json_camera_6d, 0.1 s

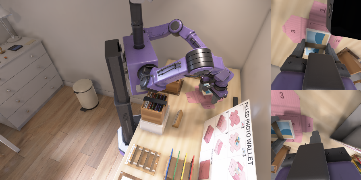R 491 72 1008, 9 71 70, 31 65 -70, 0. L 487 -10 1113, 9 70 71, -99 11 1, 69. Base. Camera 1693, -9 -71 -70
{"right": {"position": [0.491, 0.072, 1.008], "rotation": [0.948, -0.279, 0.155, 0.305, 0.651, -0.695], "gripper": 0.000}, "left": {"position": [0.487, -0.010, 1.113], "rotation": [0.070, 0.702, -0.709, -0.993, 0.113, 0.014], "gripper": 0.069}, "base": [0.000, 0.000, 0.000]}

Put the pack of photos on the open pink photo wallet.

{"right": {"position": [0.490, 0.073, 0.993], "rotation": [0.994, -0.101, -0.030, 0.049, 0.701, -0.711], "gripper": 0.000}, "left": {"position": [0.490, 0.003, 1.119], "rotation": [0.034, 0.701, -0.713, -0.995, 0.091, 0.042], "gripper": 0.066}, "base": [0.000, 0.000, 0.000]}
